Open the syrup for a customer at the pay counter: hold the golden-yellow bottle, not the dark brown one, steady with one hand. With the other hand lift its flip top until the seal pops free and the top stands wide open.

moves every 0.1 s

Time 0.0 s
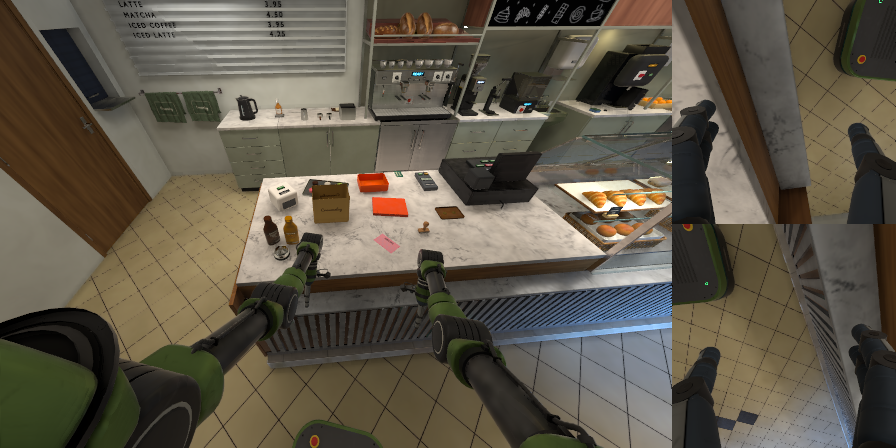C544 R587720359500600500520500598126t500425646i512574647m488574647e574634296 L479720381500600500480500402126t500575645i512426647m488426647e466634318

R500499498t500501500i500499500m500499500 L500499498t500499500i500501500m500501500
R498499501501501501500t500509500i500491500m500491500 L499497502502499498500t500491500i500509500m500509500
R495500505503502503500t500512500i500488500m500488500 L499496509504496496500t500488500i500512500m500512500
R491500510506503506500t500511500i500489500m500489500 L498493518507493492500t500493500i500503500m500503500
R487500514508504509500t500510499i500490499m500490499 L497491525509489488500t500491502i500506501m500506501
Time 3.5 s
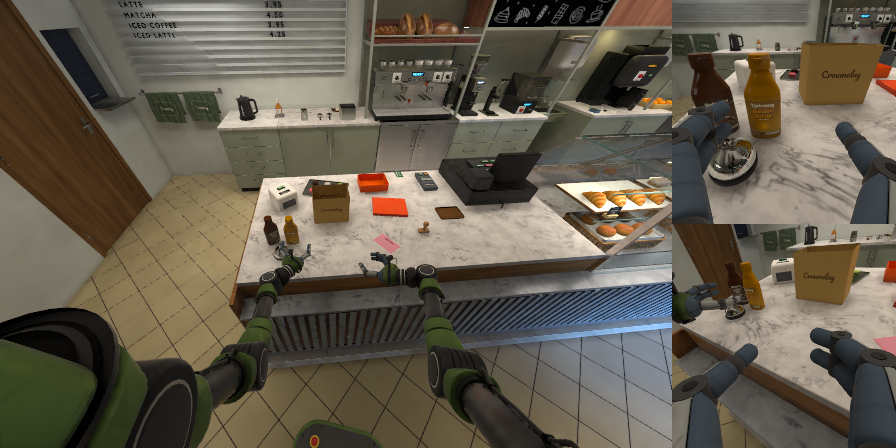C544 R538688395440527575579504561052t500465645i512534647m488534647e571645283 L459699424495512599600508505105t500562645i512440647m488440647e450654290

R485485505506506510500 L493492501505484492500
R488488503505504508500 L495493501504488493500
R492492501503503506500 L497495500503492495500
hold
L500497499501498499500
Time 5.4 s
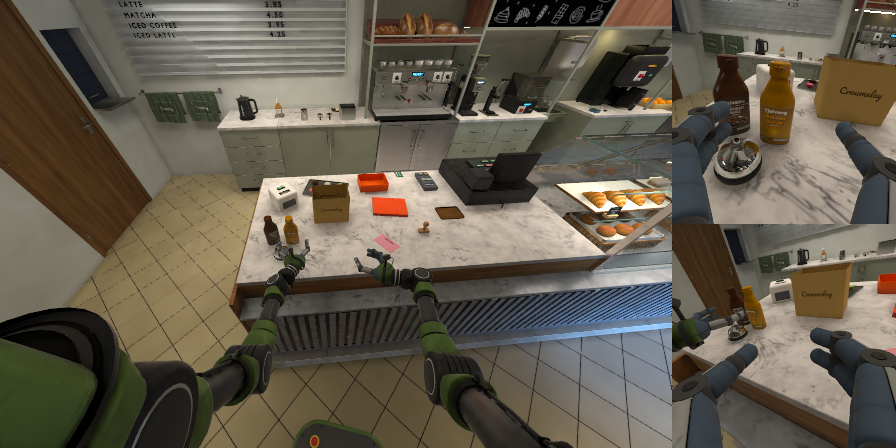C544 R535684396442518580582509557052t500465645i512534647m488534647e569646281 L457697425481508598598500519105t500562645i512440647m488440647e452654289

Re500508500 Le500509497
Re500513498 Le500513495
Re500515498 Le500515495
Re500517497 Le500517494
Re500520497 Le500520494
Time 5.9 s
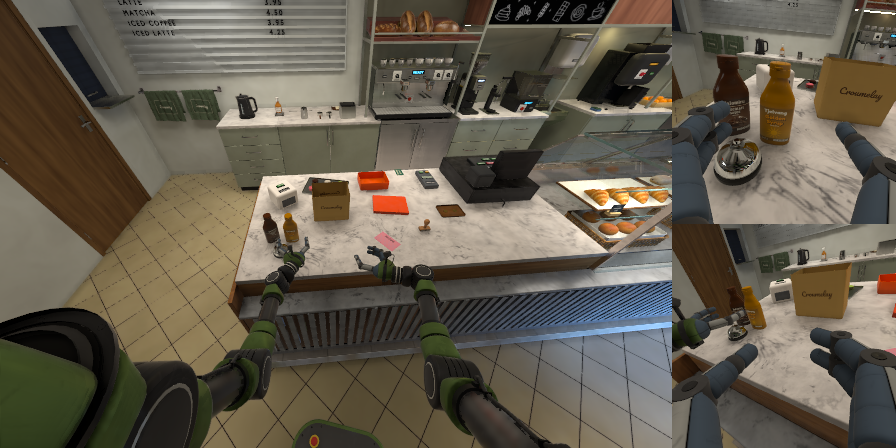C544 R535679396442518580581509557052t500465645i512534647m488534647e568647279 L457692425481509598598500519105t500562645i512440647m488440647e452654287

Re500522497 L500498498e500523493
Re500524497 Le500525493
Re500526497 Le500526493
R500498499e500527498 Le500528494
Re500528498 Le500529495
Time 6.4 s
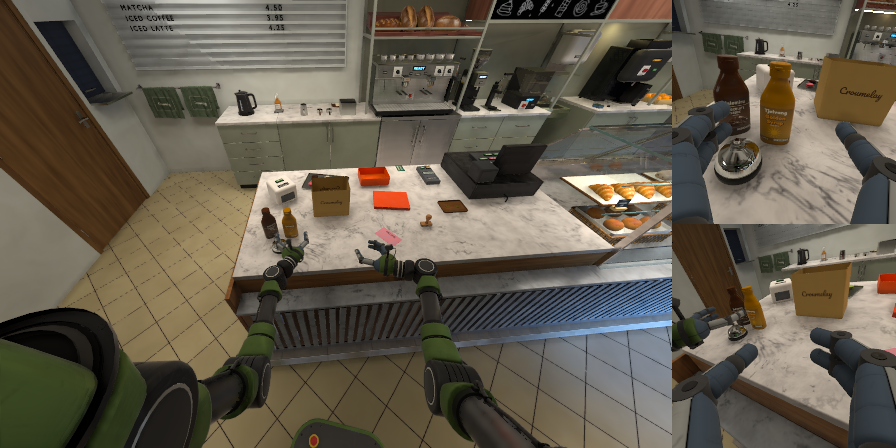C544 R535670396442518580582509557052t500465645i512534647m488534647e568648277 L457682425481509598598500519105t500562645i512440647m488440647e452655283

Re500528499 Le500529496
Re500528499 Le500529497
Re500528500 Le500529497
Re500528501 Le500529498
Re501527502 Le500529499
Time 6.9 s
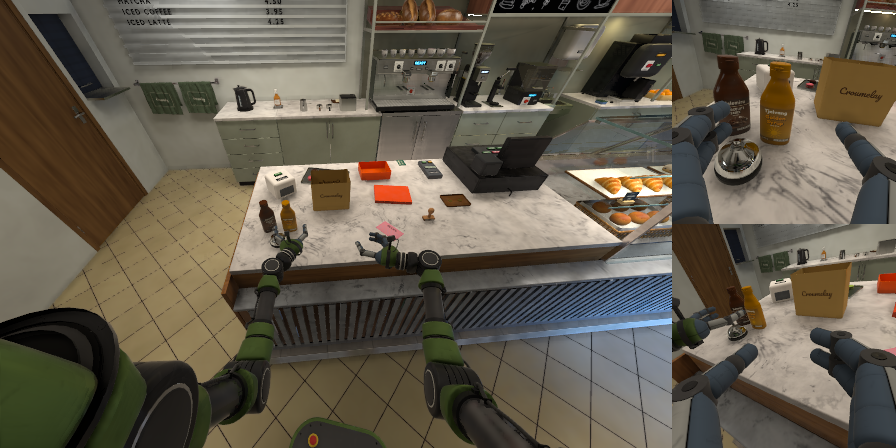C544 R534658396442518580582509557052t500465645i512534647m488534647e568648276 L457671425481509598598500519105t500562645i512440647m488440647e452656281

Re501527503 Le500528500
Re501526503 Le500528501
Re501526504 L501499499e500527501
Re501525504 Le500527502
Re501525505 Le500527503
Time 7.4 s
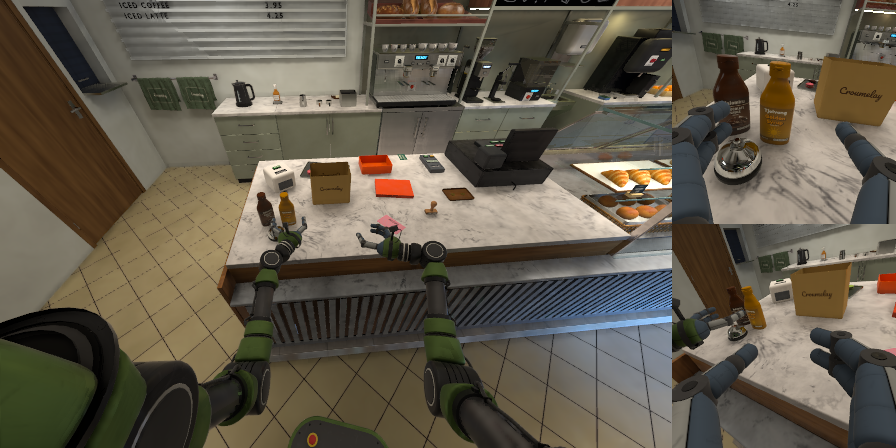C544 R534647396442518580582509557052t500465645i512534647m488534647e568648277 L457659425481509598598500519105t500562645i512440647m488440647e452656280

Re501525505 Le500527503
Re501525506 Le500527504
Re501523506 L500499499e500525504
Re501520506 Le500522504
Re501516505 Le500518504
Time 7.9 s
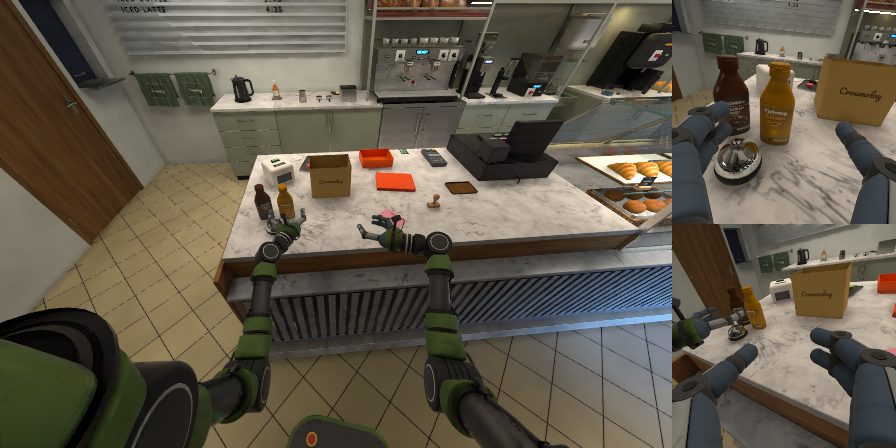C544 R534636396442518580582509557052t500465645i512534647m488534647e568647278 L457649425481509598598500519105t500562645i512440647m488440647e452656281

Re501513505 Le500514504
R500500499
Re501508503 L500500499e500509503
Le500506503
R500501498
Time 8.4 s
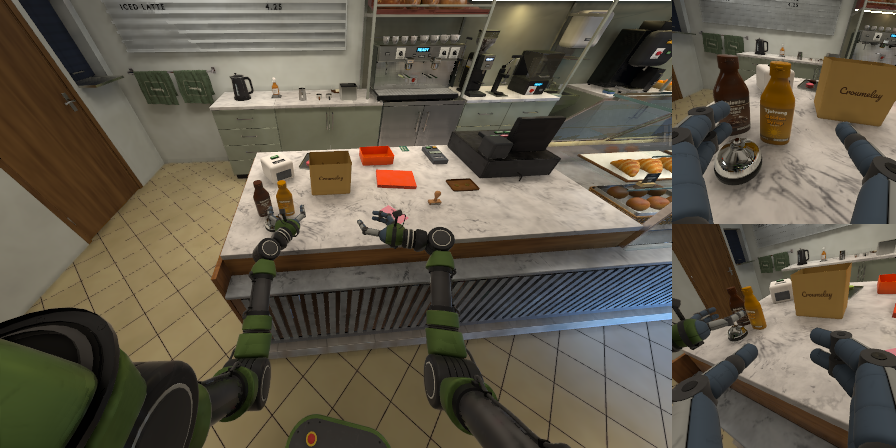C544 R534632396442518580582509557052t500465645i512534647m488534647e568647279 L457644425481509598598500519105t500562645i512440647m488440647e452656282

hold
hold
hold
L500501500
L498509507500499500500
L496519516500497500500
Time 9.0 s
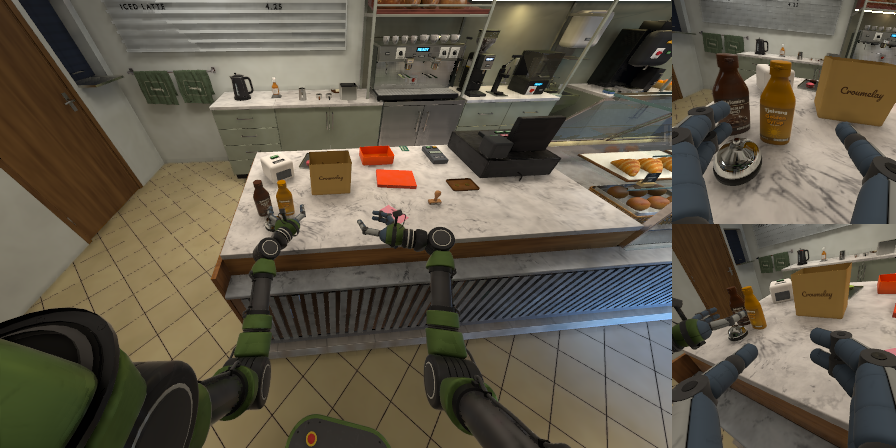C544 R534632396442518580582509557052t500465645i512534647m488534647e568647280 L456645426481509598598500519105t500562645i512440647m488440647e452656283

L492527528500495500500
L490529536500494500500
L490523537500495500500
R501499499 L491515531500495500500
L494507519
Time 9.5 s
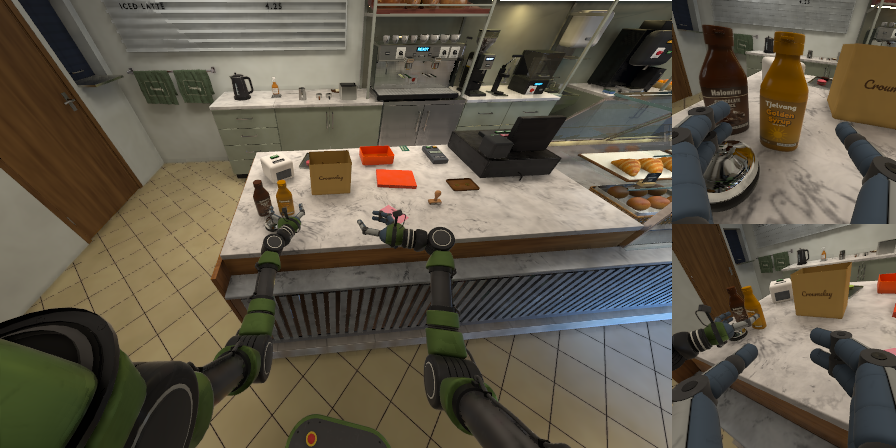C544 R534632396442518580582509557052t500465645i512534647m488534647e568647279 L452655440474508596596500526105t500562645i512440647m488440647e452652293

hold
hold
hold
hold
hold
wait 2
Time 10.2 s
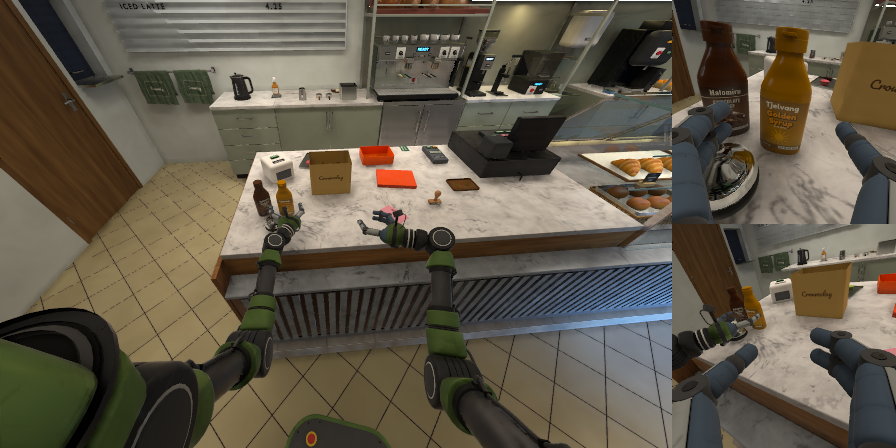C544 R535632396442518580582509557052t500465645i512534647m488534647e569647279 L452656441473508596596500527105t500562645i512440647m488440647e452651296

L501498498
hold
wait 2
L498499507t500495500i500504500m500504500
L496500515t500487500i500512500m500512500
L493500523
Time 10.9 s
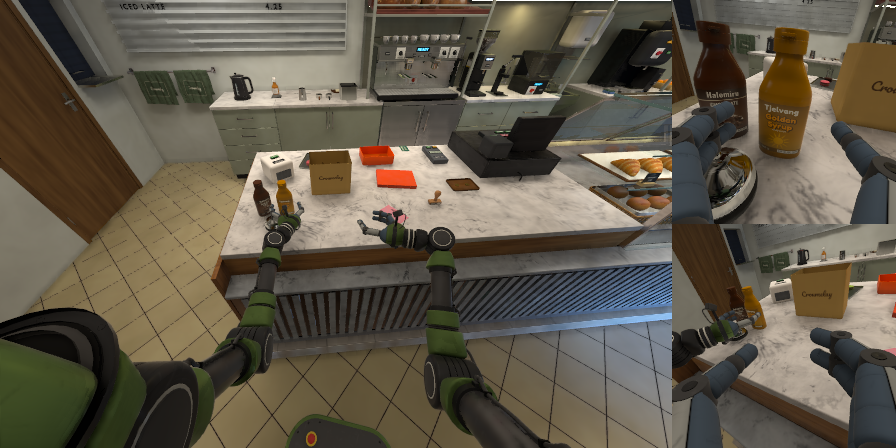C544 R535632396442518580582509557052t500465645i512534647m488534647e568647279 L451656444473508596596500527090t500554645i512446647m488446647e452650298

L492502526t500499500i500501500m500501500
L492501526t500491500i500506500m500506500
L493501523t500497500i500503500m500503500
L494500519t500491500i500506500m500506500
L495500515t500481498i500515499m500515499
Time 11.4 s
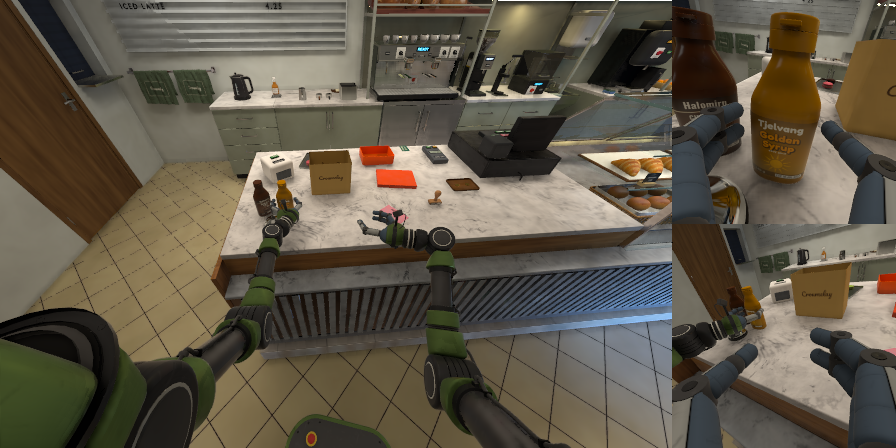C544 R535632396442518580582509557052t500465645i512534647m488534647e569647279 L449657454473508596596500527075t500545645i512453647m488453647e451643308

L497500511t500501500i500501500m500501500
L498499507t500501500i500502500m500502500
L499499504t500494500i500505500m500504500
L499499502t500480497i500514499m500514499
Lt500471493i500521497m500521497
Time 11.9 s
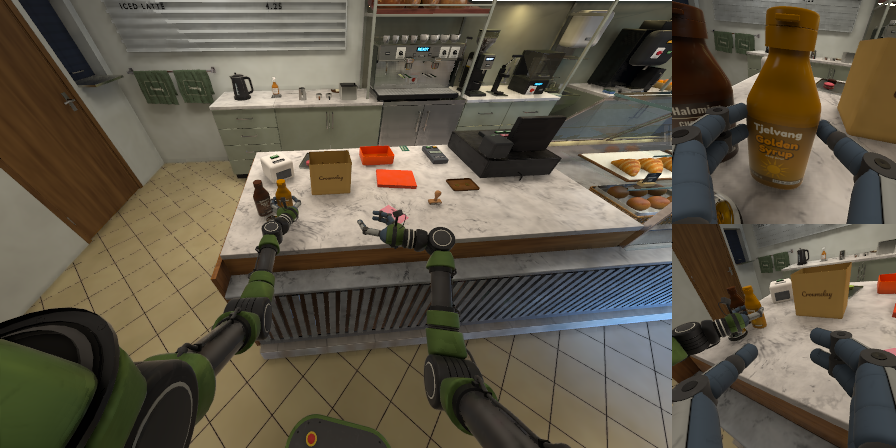C544 R535632396442518580582509557052t500465645i512534647m488534647e569647279 L448657457473508596596500527064t500539645i512458647m488458647e450640313

Lt500471492i500524496m500524496
hold
Li500525496
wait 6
Lt500486498i500513499m500512499
Lt500501500i500500501m500500501
Lt500501500i500499500m500499500
Lt500502500i500497500m500497500
Lt500503500i500497500m500497500
Lt500509500i500494500m500494500
Li500496500m500496500
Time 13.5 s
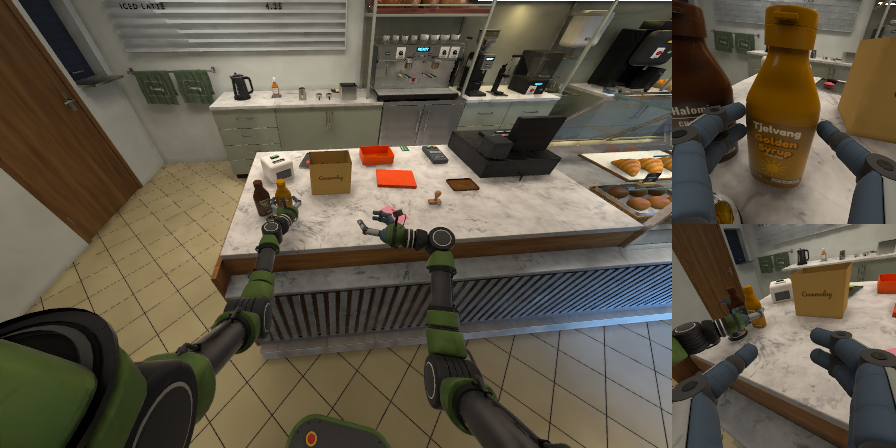C544 R535632396442518580582509557052t500465645i512534647m488534647e569647279 L448657457473508596596500527072t500543645i512453647m488454647e450640313

Li500499499m500499499
Lt500502500
hold
L499499500500502500500t500500501
L495499503500506500500
L493499504500507500500
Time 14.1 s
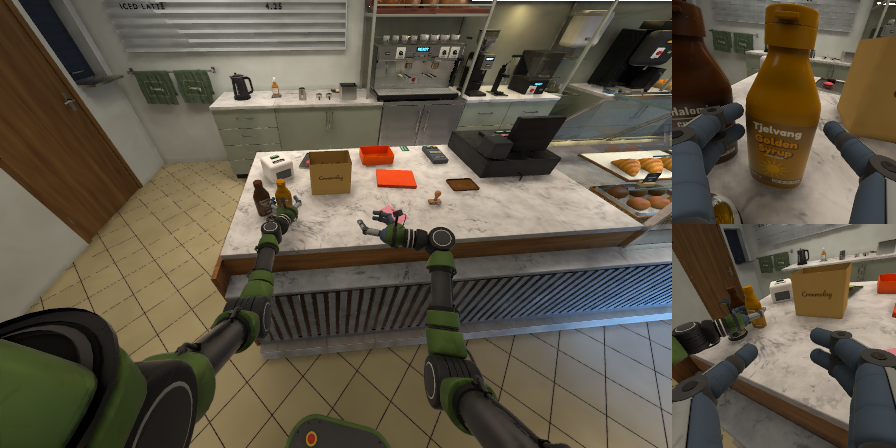C544 R535632396442518580582509557052t500465645i512534647m488534647e568647279 L447657458475509596597500526079t500549645i512453646m488453646e449639313

L495498505500506500500
L497499503
hold
hold
hold
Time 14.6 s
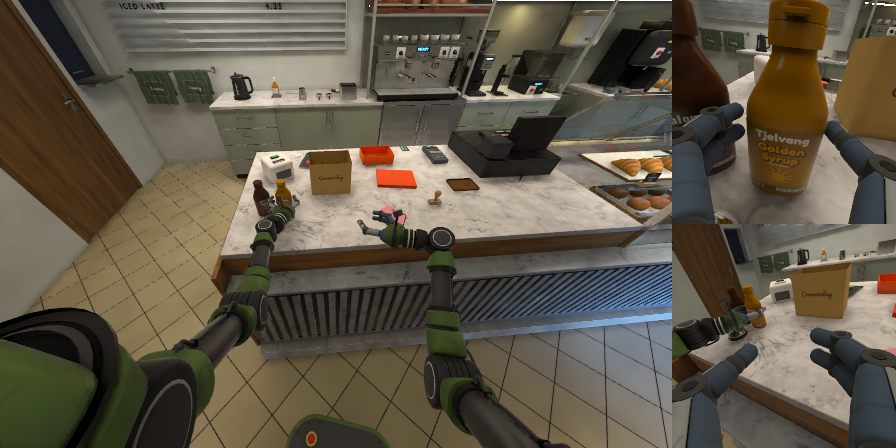C544 R535632396442518580582509557052t500465645i512534647m488534647e569647279 L446657459480509598598500520079t500549646i512453646m488453646e447637316

Lt500496499i500506500m500506500
hold
Lt500495500
Lt500494500i500505500m500505500
Lt500499500i500505500m500501500
Lt500499500i500501500
Lt500488499i500508500m500509500
Lt500477496i500516498m500517498
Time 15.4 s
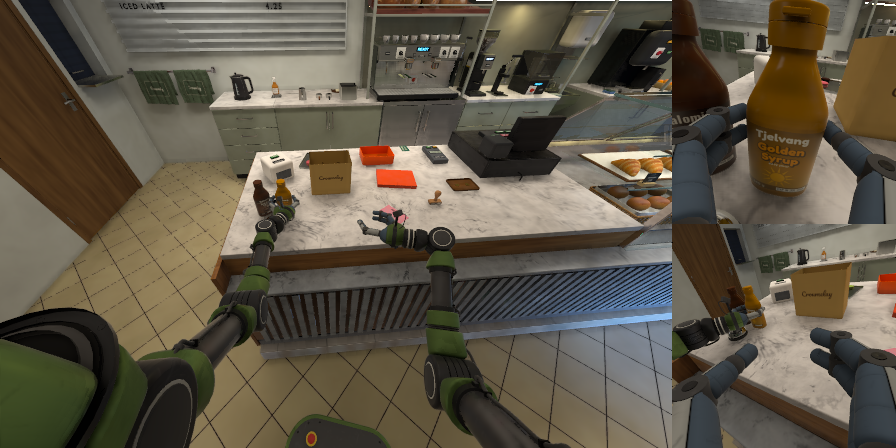C544 R535632396442518580582509557052t500465645i512534647m488534647e569647279 L446657459480509598598500520068t500544645i512459646m488459646e447637316

Lt500470494i500522497m500523497
hold
L500498498t500471494i500524496m500524496
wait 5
L501497498
hold
hold
hold
L504494496500502500500
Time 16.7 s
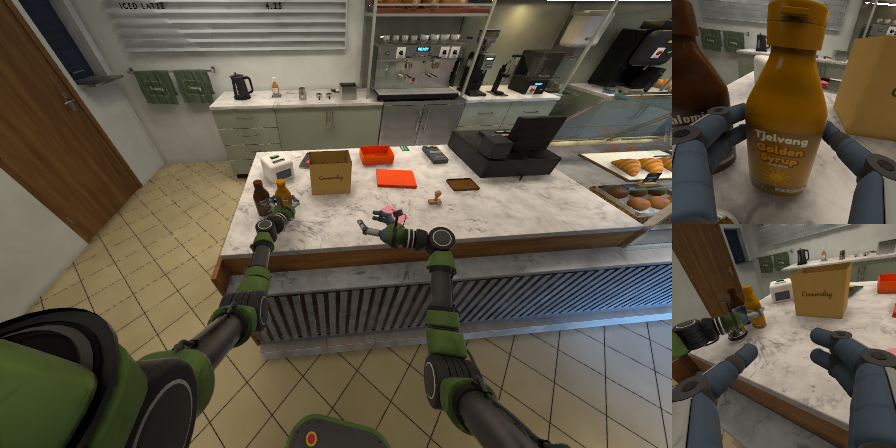C544 R535632396442518580582509557052t500465645i512534647m488534647e569647279 L446657459480509598598500520066t500542645i512459646m488459646e448637316

L508491491500504500500
L517488483501509500500
R500499498 L525488475501513500500
L534489468501518500500
R499499499 L539491464500521500500
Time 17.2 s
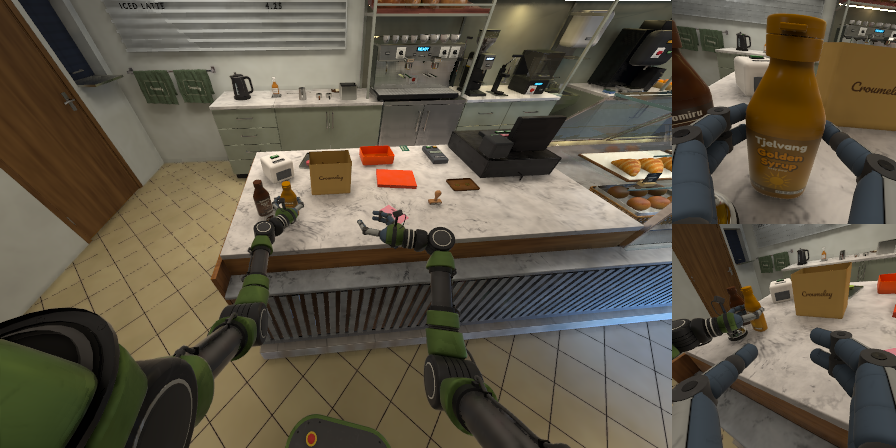C544 R535632396442518580582509557052t500465645i512534647m488534647e569647279 L455654451495509600600500505066t500542645i512459646m488459646e448642309

R491500502501499500500 L542493462500522500500
R481500506501498500500 L542494462500523501500
R468501511500497500500 L543496462501523500500
R458501515500496500500 L542496462501523500500
R452502518500495500500 L543497462501523500500
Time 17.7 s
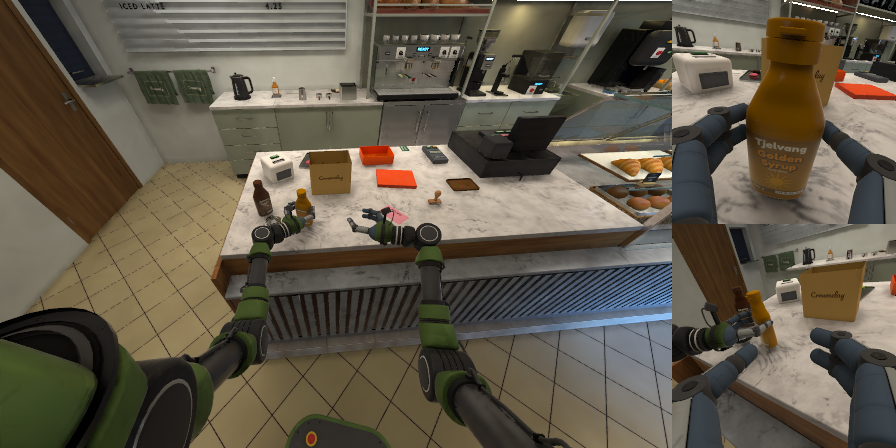C544 R524632400439518578579509560052t500465645i512534647m488534647e566646282 L473653436526509596597500474066t500542645i512459646m488459646e449648301

R450503520500494500500 L543498462501523500500
R451504522500493500500 L543498462500523500500
R453504524500493500500 L542499463500523500500
R461504522500493500500 L537499468500520500500
R471503519500494500500 L529500475501516500500
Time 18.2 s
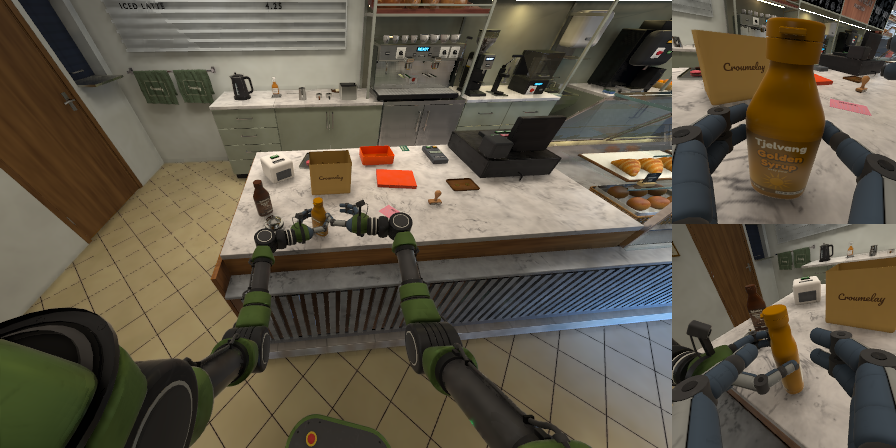C544 R505635410432517571573509567052t500465645i512534647m488534647e559637294 L489653422554509584584500446066t500542645i512459646m488459646e450650298

R483502511 L518500484
L510499492500505500500
L504498496
hold
hold
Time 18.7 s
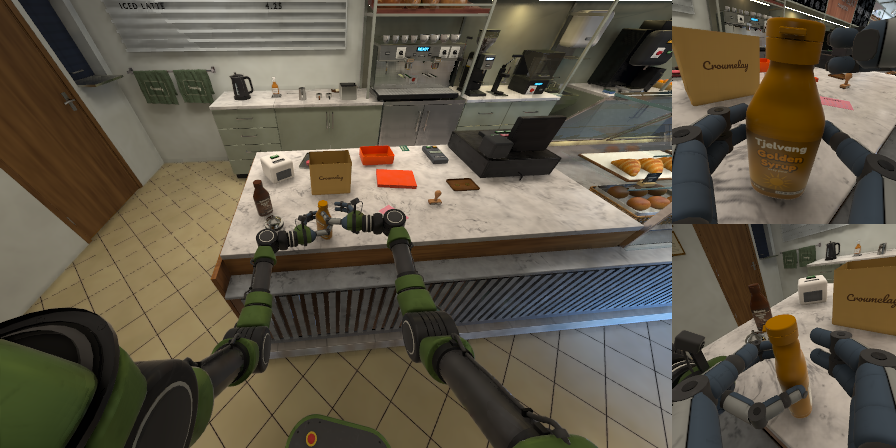C544 R502635412431518570572509569052t500465645i512534647m488534647e558632299 L493653419559509580581500441066t500542645i512459646m488459646e451650298

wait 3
R502499499 L501499499
hold
hold
L501498499
hold
hold
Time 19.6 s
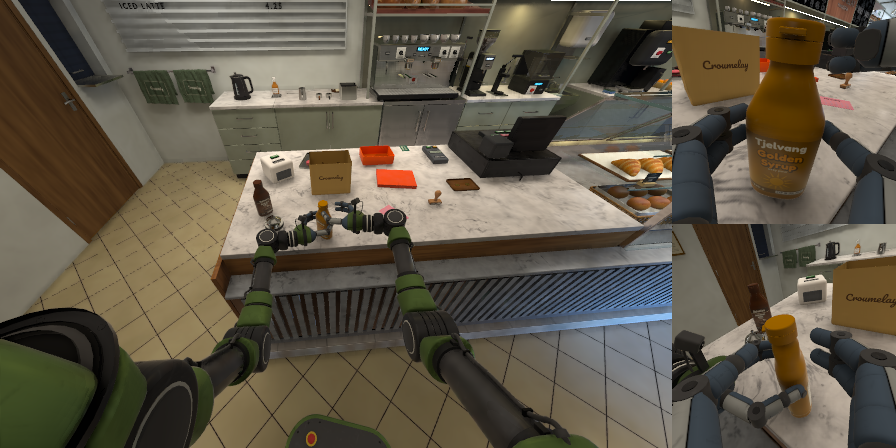C544 R502635412431518570572509569052t500465645i512534647m488534647e558632299 L493653419559509580581500441066t500542645i512459646m488459646e451650298

R494502504501500500500t500502500i500498500m500498500
R487505510t500505499i500496499m500496499
R482505514t500505500i500495500m500495500
R483502513501500499500t500503500i500497500m500497500
R488500509t500502500i500498500m500498500
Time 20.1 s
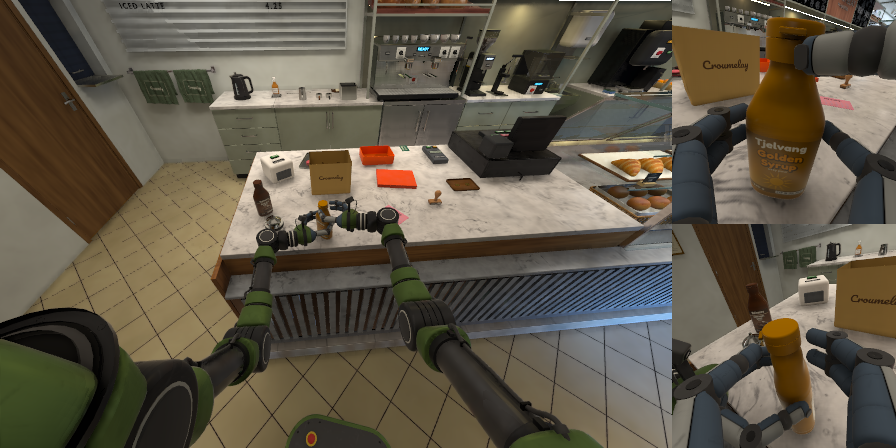C544 R497637417431517570572508569043t500469645i512530647m488530647e556627303 L493653419559509580581500441066t500542645i512459646m488459646e451650298

R493499505t500503500i500497500m500497500
R497498501t500500501i500499500m500499500
hold
Rt500499500
Rt500505499i500496500m500496500
Rt500506499i500495500m500495500
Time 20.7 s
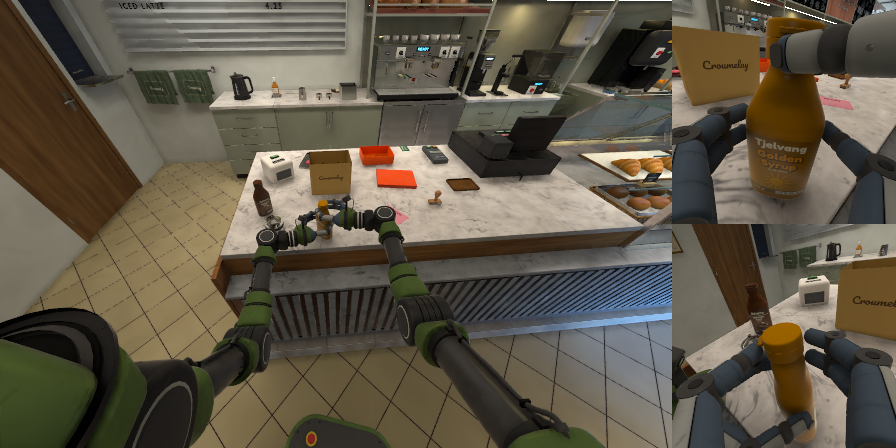C544 R495637418431517570572507569040t500471646i512528646m488528646e554625305 L493653419559509580581500441066t500542645i512459646m488459646e451650298

Rt500505500
Rt500499500i500495500m500500501
Rt500503499i500498499m500497499
R501499498t500508497i500495498m500494498
Rt500512497i500493498m500492498
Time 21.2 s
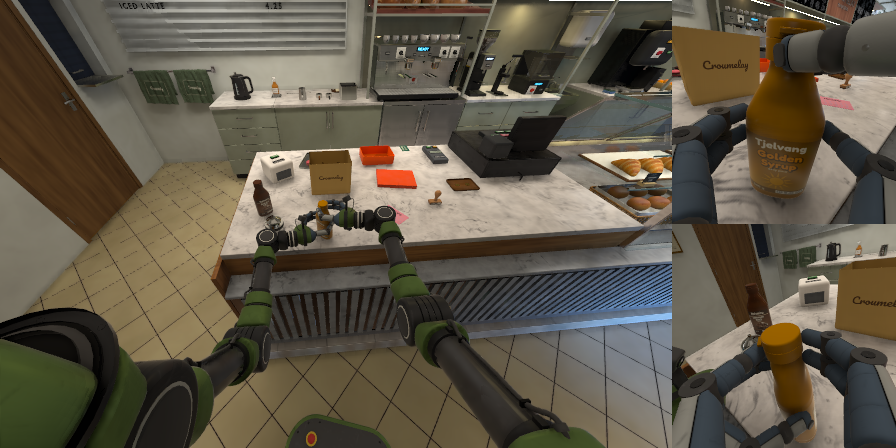C544 R495637418431517570572507569034t500474645i512525646m488525646e555625305 L493653419559509580581500441066t500542645i512459646m488459646e451650298

R501496498
R501493498i500492498m500492498
R501490498
R501487498
R502486499
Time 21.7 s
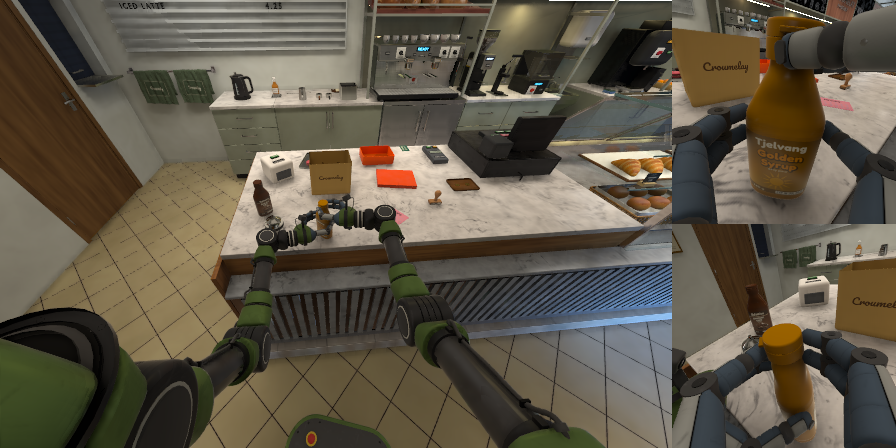C544 R495636418431518570572507569032t500475645i512525646m488525647e555625304 L493653419559509580581500441066t500542645i512459646m488459646e451650298

R502484500 L501501498500500500500
R503484501
R503483501 L501504498
R504483502
R506484503501501501500t500507498i500493498m500494498
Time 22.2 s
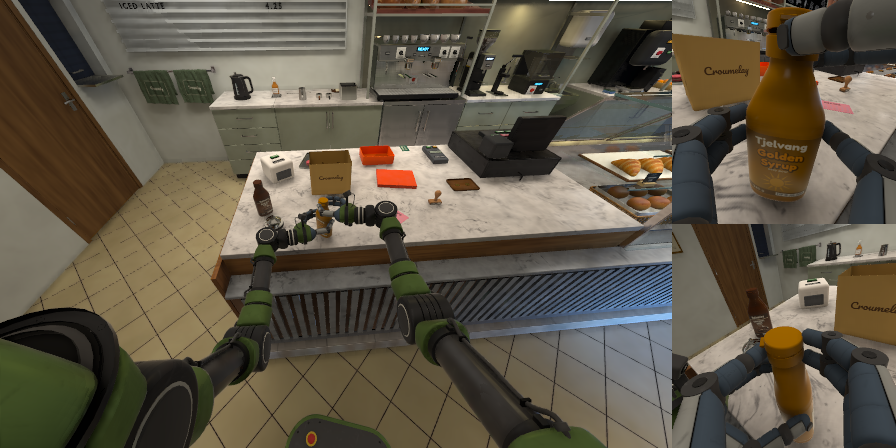C544 R496632419431518570572507569033t500476645i512525646m488525647e555624305 L493651420559507581581501441066t500542645i512459646m488459646e451649298

R510485507501504501500t500503499i500498499m500498499
R514499508499508500500t500495501i500505501m500503501
R518501512499511500500t500492501i500508501m500506501
R522503515500514500500t500490501i500508501m500508501
R521503515500514500500
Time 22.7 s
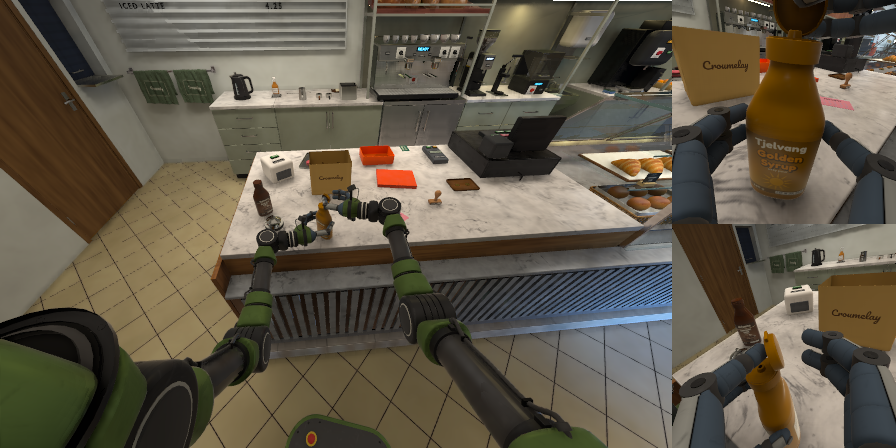C544 R502628424438517577579507561036t500474645i512527646m488526646e556625305 L493654419559509580581500441066t500542645i512459646m488459646e451650298

R519504514500513500500t500495501
R514503509500509500500
R509501502
R507495491500500500500
R509490481500497500500
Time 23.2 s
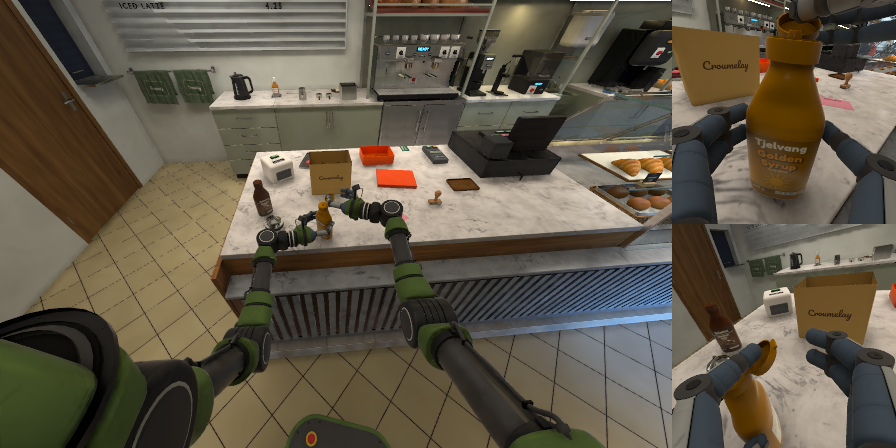C544 R507630428448517583585507552044t500469645i512530646m488530647e557627303 L493653419559509580581500441066t500542645i512459646m488459646e451650298

R517488471500495500500
R523490467501494500500
R520494473
R512497484
hold
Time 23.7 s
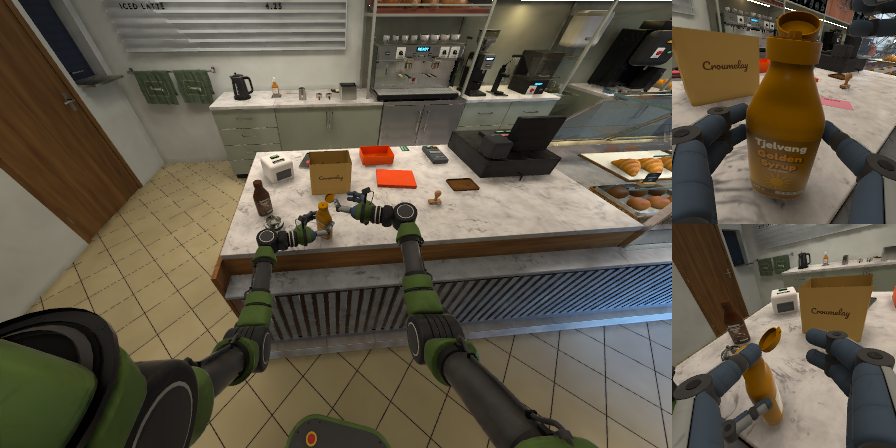C544 R513626418443517580582507557044t500469645i512530646m488530647e560634297 L493653419559509580581500441066t500542645i512459646m488459646e450650298

R501499497
hold
hold
R504497494 L494496504500496500500
R507496488 L487495510500492500500
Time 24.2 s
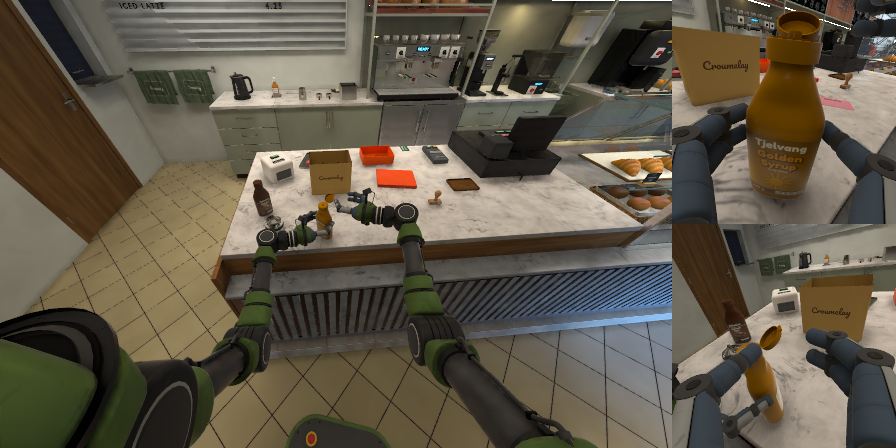C544 R514626417442517580582507557044t500469645i512530646m488530647e561634297 L493653419558509581581500441066t500542645i512459646m488459646e451650298

R511495481 L476494520500486500500
R513494475 L468494527500482500500
R514492472 L462495533500478500500
R513492470t500496500i500505500m500505500 L460496535500477500500
R511492472t500488500i500513500m500513500 L460496535500476500500
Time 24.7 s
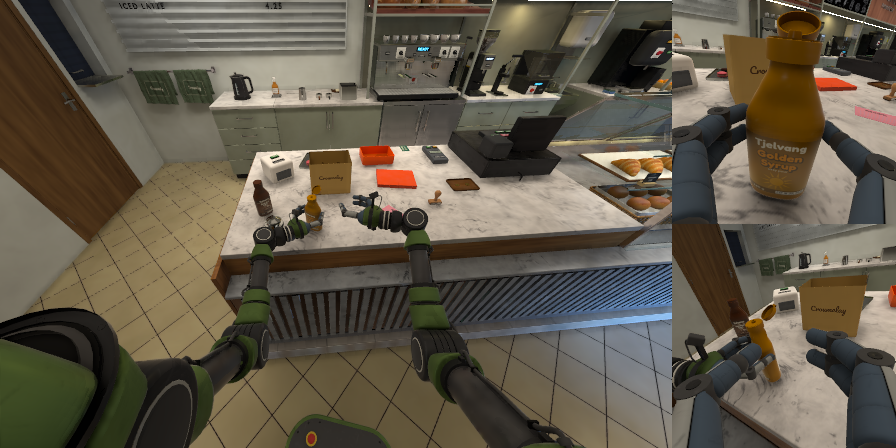C544 R518624408443517580582507557045t500468645i512530646m488530647e563640290 L480652431537509592593500463066t500542645i512459646m488459646e449649299

R510493474t500480500i500521500m500521500 L460497535500476500500
R508494479t500476500i500524500m500524500 L460498535500476500500
R507495483 L460498535500477500500
L460500535499477500500
R502498494 L461501535499477500500
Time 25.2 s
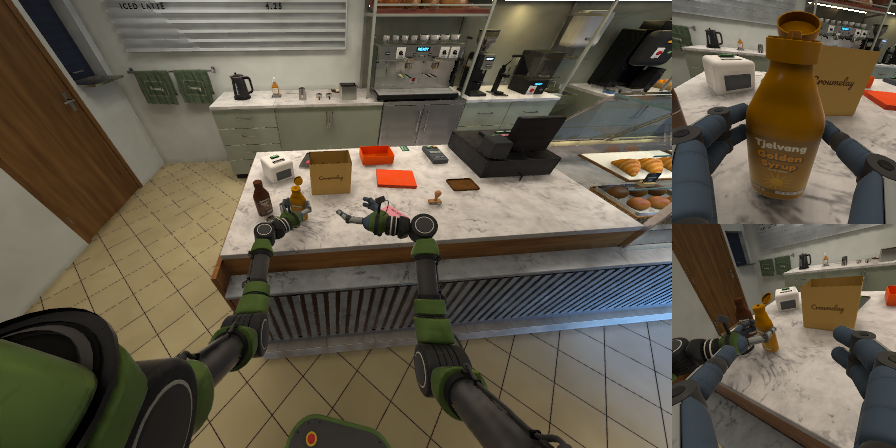C544 R521622400443517580582507557098t500442646i512557647m488557647e564644284 L463652446506509599600500494066t500542645i512459646m488459646e449645305

L467503530499480500500
L474504523500484500500
L483505514500489500500
L490505508500493501500
L496503503
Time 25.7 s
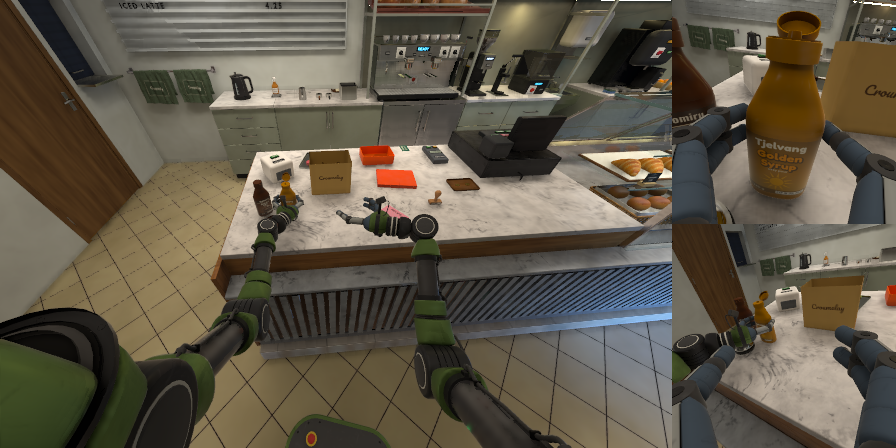C544 R522622400443517580582507557100t500441646i512558646m488557647e564644284 L452655456485510598599499516066t500542645i512459646m488459646e449640312

L499502500t500478496i500518497m500518497
Lt500492500i500506500m500506500
L501499498t500501500i500499500m500499500
Lt500502500i500498500m500498500
Lt500503500i500497500m500497500
Lt500504500i500496500m500496500
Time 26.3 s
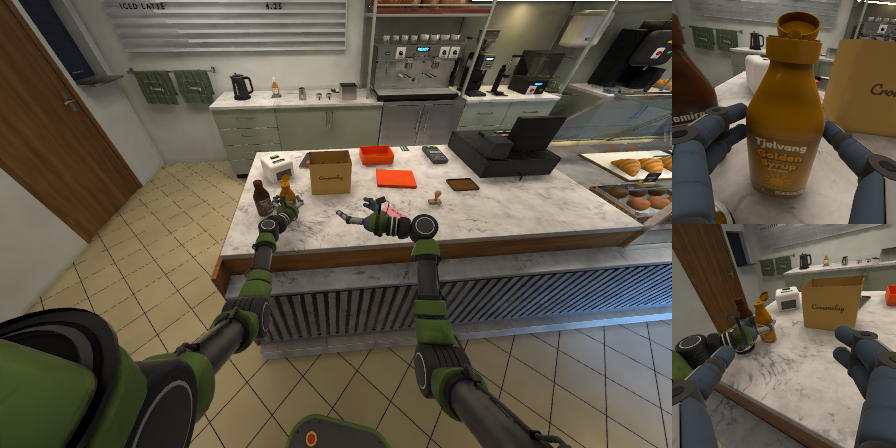C544 R521622400443517580582507557100t500441646i512558646m488557647e564644284 L451655457483510598599500517071t500545645i512457647m488457647e449640313

Lt500508500i500493500m500493500
Lt500506500
hold
L500498498t500500501
L501497490t500508501i500491500m500491500
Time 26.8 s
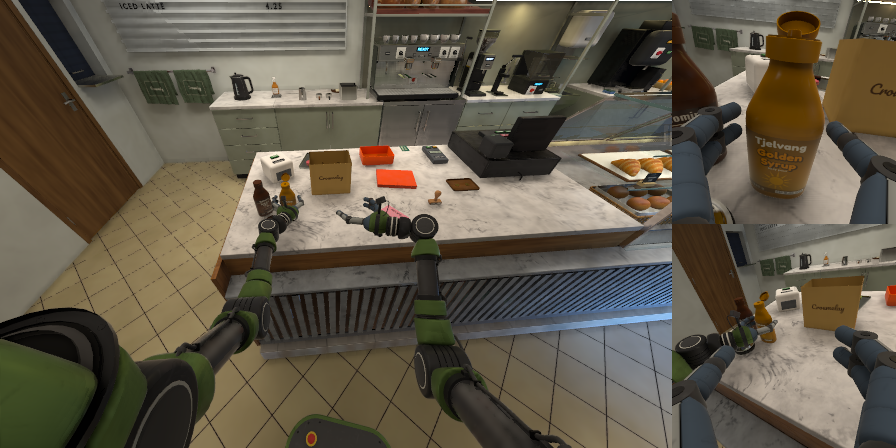C544 R521622400443517580582507557100t500441646i512558646m488557647e564644284 L451655457483510598599500517085t500552645i512450647m488450647e449640313

L504495478t500514500i500486500m500486500
L507490461i500487500
L510484447
R501498498 L511480442
L510479444
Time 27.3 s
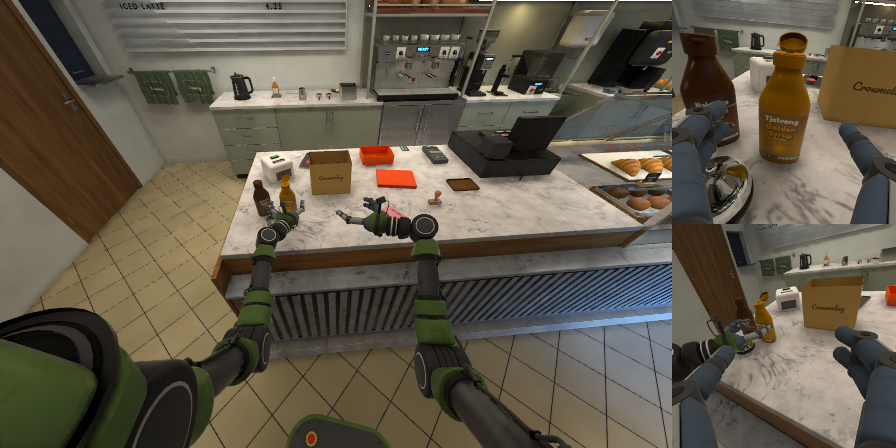C544 R521622400442517580582507557100t500441646i512558646m488557647e564644284 L454651440483510598599500517112t500565645i512436647m488437647e450650298

L508483460m500499500
L505489477
hold
hold
hold
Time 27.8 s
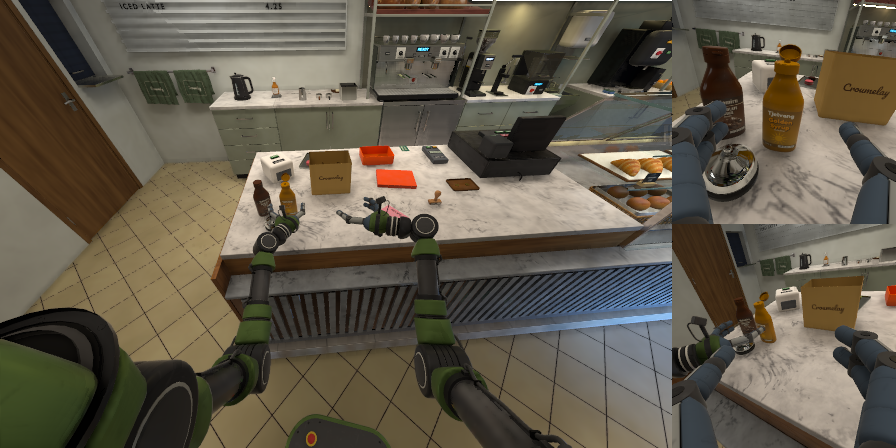C544 R522622400443517580582507557100t500441646i512558646m488557647e564644285 L455647432483510598599500517112t500565645i512436647m488436647e451654289

hold
hold
hold
hold
hold
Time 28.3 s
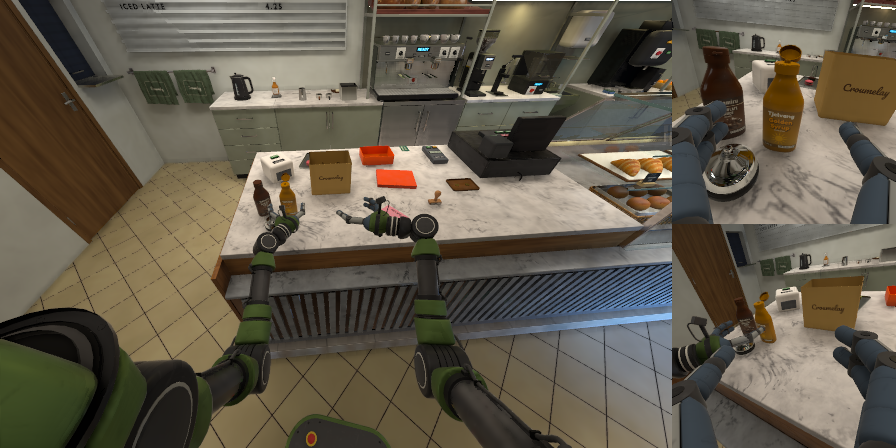C544 R522622400443517580582507557100t500441646i512558646m488557647e564644285 L455647432483510598599500517112t500565645i512436647m488436647e451654289

L500499499
hold
hold
hold
hold
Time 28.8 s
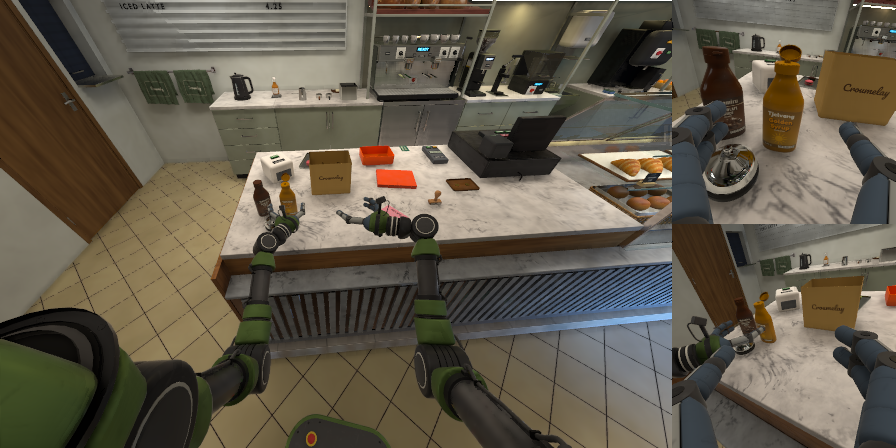C544 R522622400443517580582507557100t500441646i512558646m488557647e564644285 L455647432483510598599500517112t500565645i512436647m488436647e451654289

done
